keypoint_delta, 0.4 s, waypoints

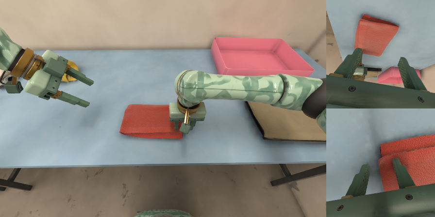R 78 447 262, 2 100 0, -100 2 -2, 45. L -231 290 290, 55 81 18, -10 -14 98, 70. Base. Head 0 52. Camera 484, 0 79 62, 100 0 0

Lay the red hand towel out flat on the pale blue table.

R500503500500499500500499500 B500500500 E500499
